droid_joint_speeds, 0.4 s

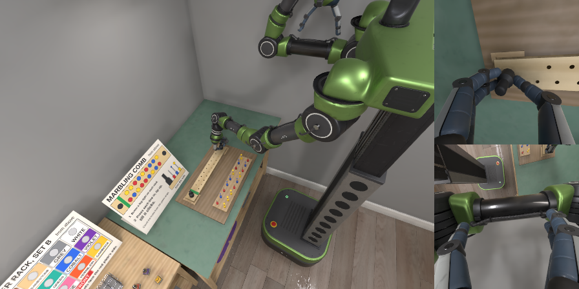R joints 0 79 130 0 112 0, 261 -219 1526, 0 0 -100, 100 0 0, 126, tips 0 -75 146, 12 74 147, -12 74 147. L joints -18 33 50 -27 -89 -75, 625 68 855, -2 -22 -98, 8 97 -22, 18, tips 0 18 145, 12 -17 146, -12 -17 146. Torso joints 726. Base. Camera 77 759 1898, 42 -50 -76, -83 -55 -9

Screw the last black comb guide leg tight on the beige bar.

[0.00, 0.00, 0.00, 0.00, 0.00, 0.00, 0.00, 0.000, 0.000, 0.000, 0.000, 0.000, 0.000, 0.000, 0.000, 0.000, 0.04, -0.15, 0.24, 0.43, 0.85, -2.18, 0.97, 0.000, 0.000, 0.000, 0.000, 0.000, 0.000, 0.000, 0.000, 0.000, 0.000, 0.000, 0.000, 0.000]
